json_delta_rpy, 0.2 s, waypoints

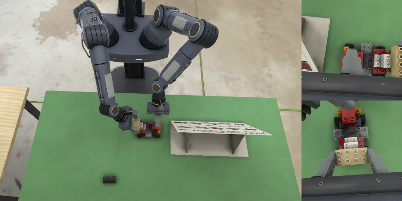R 546 61 96, -1 52 -86, 100 0 0, 63. L 545 170 101, 59 0 -81, 1 -100 0, 0. Base. Camera 949 111 1214, -44 2 -90, -2 100 3

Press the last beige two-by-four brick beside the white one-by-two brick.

{"right": {"position": {"x": -0.1, "y": 0.0, "z": -10.9}, "grip": 0.48}, "left": {"position": {"x": 0.0, "y": 0.2, "z": -0.1}}, "base": {"forward": 0.0, "left": 0.1, "turn_left": 0.0}}
